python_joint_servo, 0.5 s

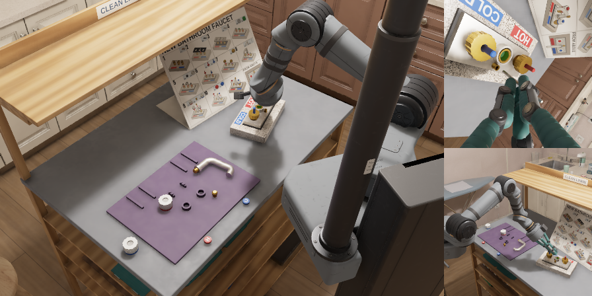R joints 50 -86 60 103 -110 46 173, 645 0 121, 62 -33 -71, 71 60 35, 6. Torso joints 891. Base. Camera -472 540 1072, 68 -23 -70, -32 -95 0
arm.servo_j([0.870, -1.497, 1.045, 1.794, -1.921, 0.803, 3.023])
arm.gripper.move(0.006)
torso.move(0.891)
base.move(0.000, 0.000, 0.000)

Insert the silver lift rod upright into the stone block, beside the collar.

arm.servo_j([0.933, -1.557, 1.101, 1.707, -1.853, 0.775, 2.959])
arm.gripper.move(0.000)
